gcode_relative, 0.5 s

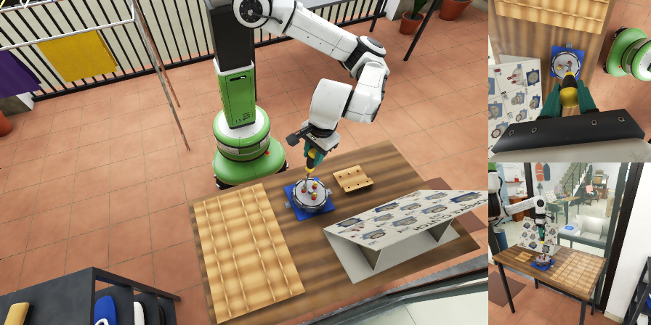R 713 53 277, 0 0 -100, -94 -35 0, 30. Base. Camera 1072 -222 884, -55 10 -83, 28 96 -7

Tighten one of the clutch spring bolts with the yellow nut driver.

G91 G1 X0.2 Y-0.6 Z-0.1 A-0.1 B-0.5 C-11.9 S0.0
